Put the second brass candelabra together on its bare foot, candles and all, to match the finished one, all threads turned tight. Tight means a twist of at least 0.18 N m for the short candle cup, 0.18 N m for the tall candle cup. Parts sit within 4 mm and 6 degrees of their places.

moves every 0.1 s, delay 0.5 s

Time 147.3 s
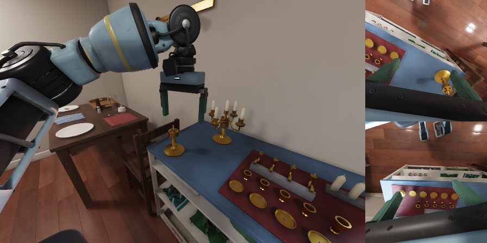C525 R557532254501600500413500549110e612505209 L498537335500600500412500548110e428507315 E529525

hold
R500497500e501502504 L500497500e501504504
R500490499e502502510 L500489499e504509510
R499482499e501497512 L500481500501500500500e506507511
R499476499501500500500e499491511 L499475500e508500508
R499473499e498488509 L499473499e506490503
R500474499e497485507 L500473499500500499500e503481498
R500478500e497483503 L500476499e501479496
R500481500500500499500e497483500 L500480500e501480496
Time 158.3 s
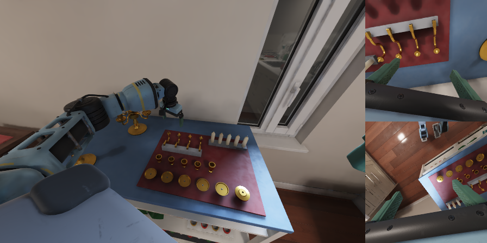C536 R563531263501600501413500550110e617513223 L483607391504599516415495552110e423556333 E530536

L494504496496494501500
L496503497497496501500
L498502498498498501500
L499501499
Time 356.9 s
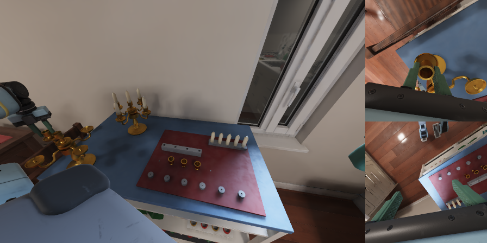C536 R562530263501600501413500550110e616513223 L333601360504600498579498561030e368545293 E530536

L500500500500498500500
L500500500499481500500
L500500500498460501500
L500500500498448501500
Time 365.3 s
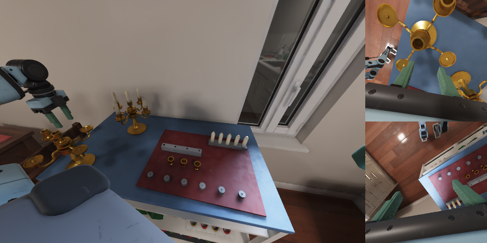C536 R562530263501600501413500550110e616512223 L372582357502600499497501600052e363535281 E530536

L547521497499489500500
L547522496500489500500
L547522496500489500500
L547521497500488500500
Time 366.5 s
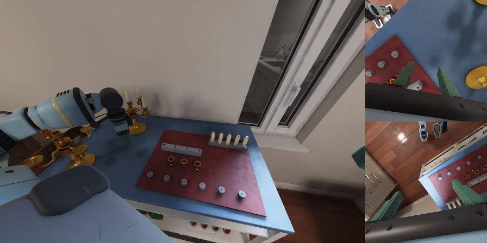C536 R562530263501600501413500550110e616512222 L436607353502600499447502585052e376554304 E530536

L546522497501489500500
L543522497501488500500
L535521497500490500500
L523519498500495500500
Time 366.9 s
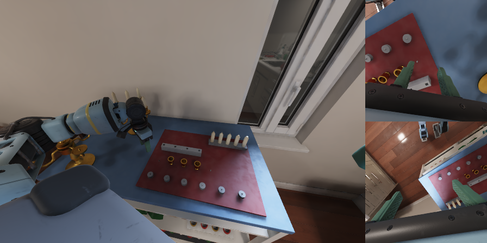C536 R562529263501600501413500550110e616512223 L457616351501600499433501574052e389565315 E530536

L512515499
hold
L501501500
L500500500
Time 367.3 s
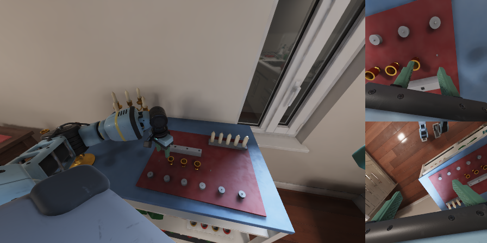C536 R562529263501600501413500550110e616512222 L477625350500600499421501561052e405575322 E530536

L500500500
L500503500
L500511501501499500500
L501517501
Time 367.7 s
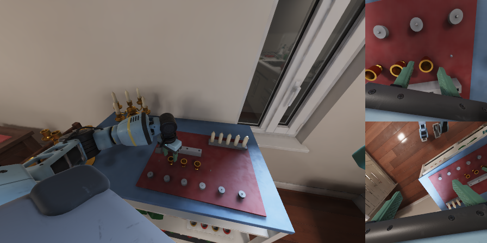C536 R562529263501600501413500550110e616512222 L483632349500600499418500557052e411580323 E530536

L501518501
L500514500
L500507500
L500502500
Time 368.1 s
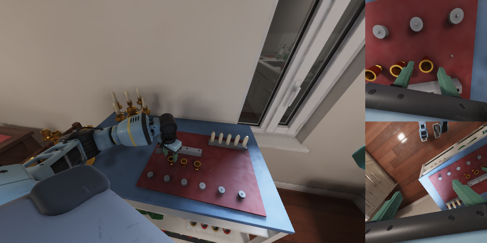C536 R562529263501600501413500550110e616512223 L483633350500600500418500557052e411580323 E530536

hold
L500500500500500500460
L500500500500500500460
L500500500500500500460
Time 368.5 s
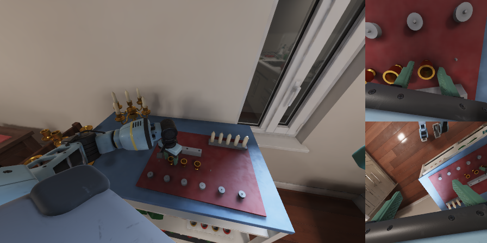C536 R562529263501600501413500550110e616512222 L484639350500600500418500557052e412582322 E530536

L500500500500500500490
L500500500500500500490
L500500500500500500490
hold
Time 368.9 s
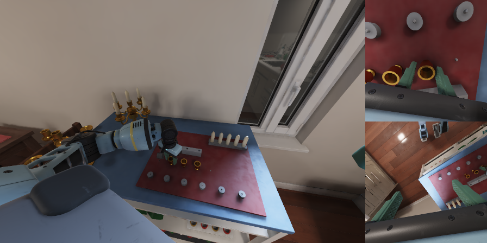C536 R562529263501600501413500550110e616512222 L484640350500600500418500557035e412583322 E530536

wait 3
L500488499e497492502
L499476500
L495468501
L490468502500499500500
L483471504500493500500
L475478506500488500500
L466481508500484500500
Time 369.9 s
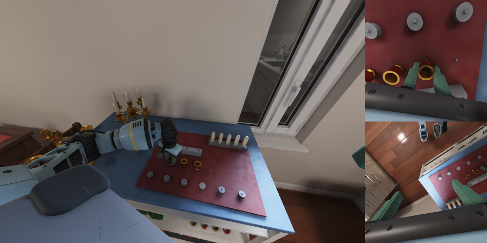C536 R562530263501600501413500550110e616512222 L484638350500600500418500557030e411582322 E530536

L459481509499482500500
L456481510499482500500
L455481511500482500500
L455481511500481501500
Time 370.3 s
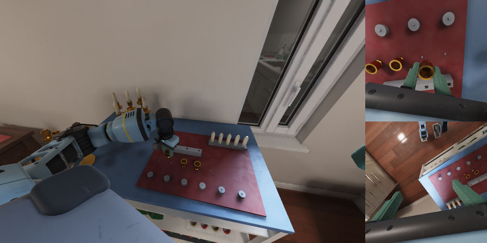C536 R562530263501600501413500550110e616512223 L479625351500600501415500553030e407576323 E530536

L455481511499481501500
L455481511499482501500
L455481511500482500500
L455482510500481500500
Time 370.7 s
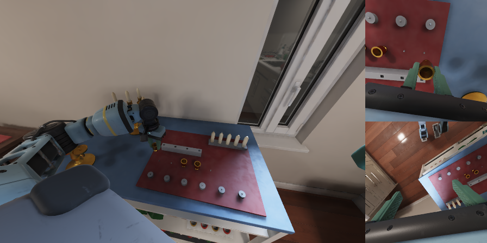C536 R562530263501600501413500550110e616512222 L462616355501600500404501530030e395569318 E530536

L455482510500481501500
L456482511500482501500
L456483511500482501500
L456485511499481501500
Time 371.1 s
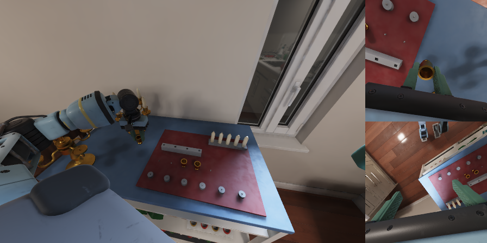C536 R562530263501600501413500550110e616512222 L443608359500600500400500502030e383561311 E530536

L456488510499481501500
L455490510500482501500
L454491511501482501500
L455494511500482501500
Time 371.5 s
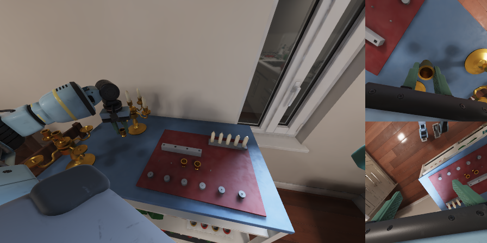C536 R562530263501600501413500550110e616512223 L423600364500600500404500473030e376553304 E530536

L455497511500481501500
L455500511500481501500
L457500511500482501500
L464501509500483501500
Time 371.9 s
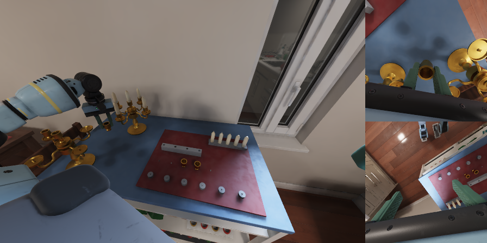C536 R562530263501600501413500550110e616512222 L403595368499600498415498447030e372548299 E530536

L472503507500485501500
L479506505500491501500
L485508504
L492506502
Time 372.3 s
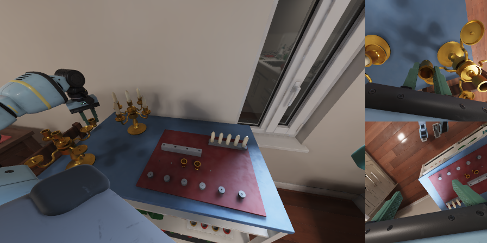C536 R562530263501600501413500550110e616512222 L383593373499600498434498425030e371547299 E530536

hold
L500500500
hold
L501499500500499500500
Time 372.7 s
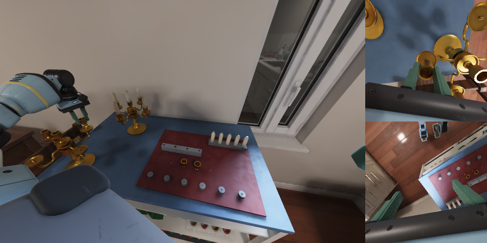C536 R562530263501600501413500550110e616512222 L370595376499600497451497413030e373550301 E530536

L504500499
L507501497500500499500
L506502497
L503503498500500499500
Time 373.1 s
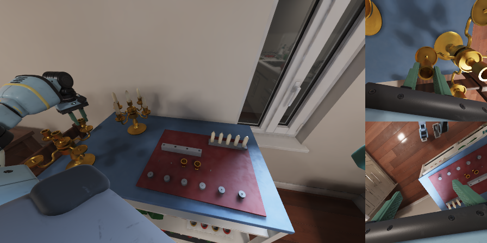C536 R562530263501600501413500550110e616512223 L367596377498600497451497413030e374550302 E530536

hold
hold
hold
L500500500
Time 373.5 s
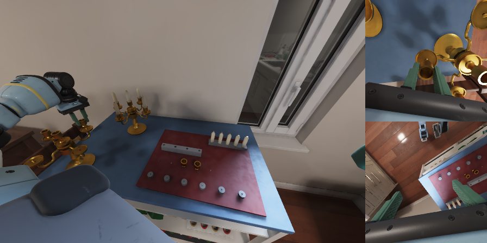C536 R562530263501600501413500550110e616512222 L369597376499600497451497413030e373550301 E530536

L500501500
L500503499
L500504499
L500505500
L500505500
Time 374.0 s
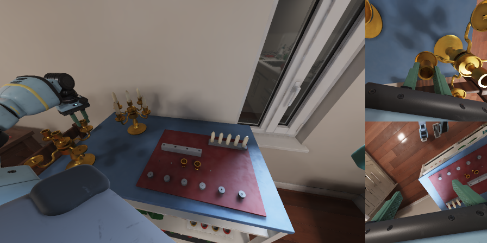C536 R562530263501600501413500550110e616512222 L370597376500600497451498413030e373549300 E530536

L500504500
hold
hold
L500501500501522499500
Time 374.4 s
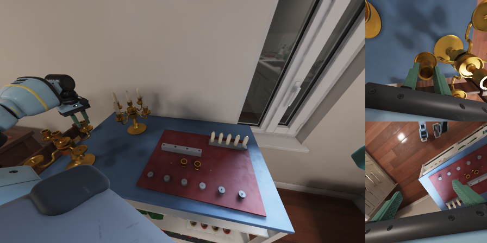C536 R562530263501600501413500550110e616512223 L370599375500600497451498413030e372549300 E530536

L500501500500544498500
L500502500500553498500
L500502500500553498500
L500501500500553498500
L500501500500554498500
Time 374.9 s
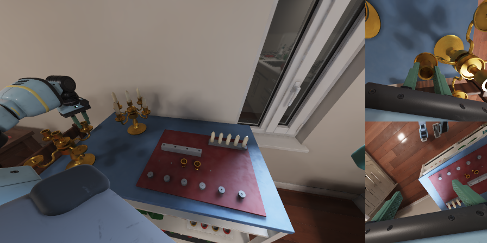C536 R562530263501600501413500550110e616512223 L369600375500600497451497413030e372549300 E530536

L500502500500553498500
L499502500500553498500
L499501499500553498500
L499501499500553498500
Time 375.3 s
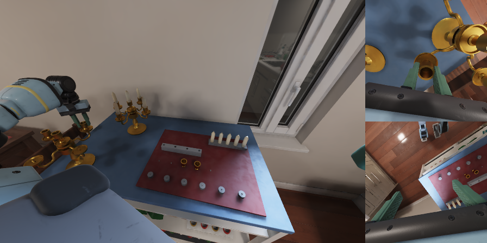C536 R562530263501600501413500550110e616512223 L370600376500600497406499466030e372549300 E530536

L499502500500553498500
L499502500500552498500
L499502500500552499500
L499502500500553499500
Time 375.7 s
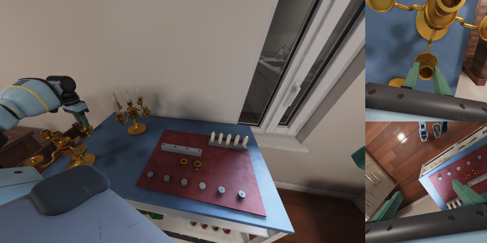C536 R562530263501600501413500550110e616512223 L370600376500600497411501545030e372549300 E530536

L499502500500553498500
L499501500500553498500
L499502500500553498500
L499502500500553498500
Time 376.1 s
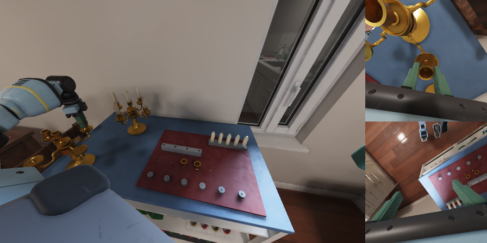C536 R562530263501600501413500550110e616512223 L370600376500600497470503595030e372550300 E530536

L499502500500552498500
L499502500500549499500
L499502500501531499500
hold
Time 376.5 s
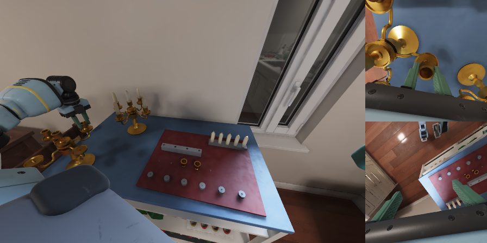C536 R562530263501600501413500550110e616512223 L370600375500600497548503588030e373550300 E530536

hold
L500501500500500500500
hold
hold
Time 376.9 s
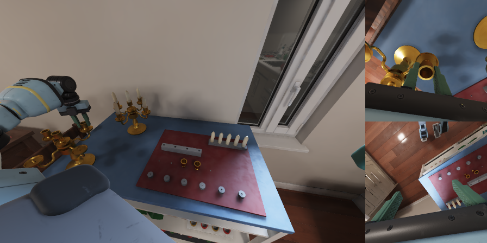C536 R562530263501600501413500550110e616512223 L370600375499600496596502529030e373550300 E530536

L500500500500500500500
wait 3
L500500500500500500512
hold
hold
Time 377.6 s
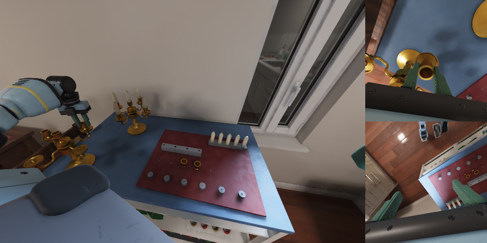C536 R562530263501600501413500550110e616512223 L370600375499600497598501519030e372549300 E530536

hold
L500500500500498500500
L500501500500481501500
L500502500500459501500
L500501500500448502500
L500500500500446502500
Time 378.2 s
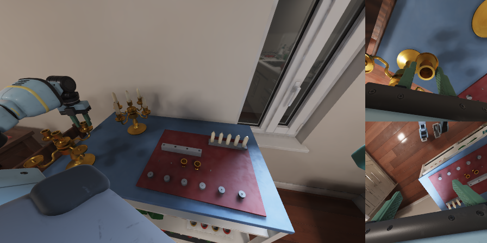C536 R562530263501600501413500550110e616512223 L370600375499600497598501519042e372549300 E530536

L500500500500446502500
L500500500500446502500
L500501500500446502500
L500500500500446502500
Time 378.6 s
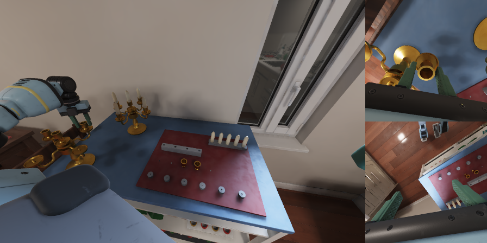C536 R562530263501600501413500550110e616512223 L370600375499600497588502548042e372550300 E530536

L500500500500446502500
L500500500500446502500
L500500500501446502500
L500500500501446502500
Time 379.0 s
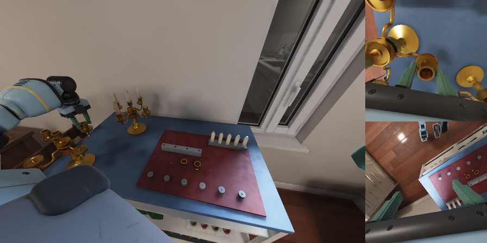C536 R562530263501600501413500550110e616512223 L370600375500600497525503597042e373550300 E530536

L500500500500446501500
L500500500500446501500
L500500500500446502500
L500500500500446502500
